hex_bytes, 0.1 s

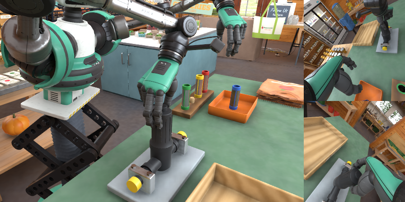R 25 271 491, 0 100 0, -55 0 -84, 44, tips 3 15 124, 25 72 125, 9 76 126, -10 43 56, -22 42 51. L 249 171 789, 1 100 0, -24 1 97, 56, tips 15 -11 124, 23 -82 126, 6 -82 126, -10 -40 66, -21 -39 59. Base. Camera 441, 0 42 91, 100 0 0

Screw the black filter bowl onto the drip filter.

80A7FB79780781175D67784A7C080B7FA8648017F383A8008047FB8178008008008008008008008008006A2800800800800800800800800800800800800800800800800800800
